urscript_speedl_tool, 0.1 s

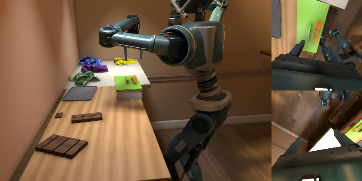R 259 172 1629, 0 100 0, -57 0 -82, 110. L -19 265 1408, 0 100 0, 99 0 13, 80. Base. Camera 1332, -1 32 95, 100 2 0

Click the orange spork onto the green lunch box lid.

halt
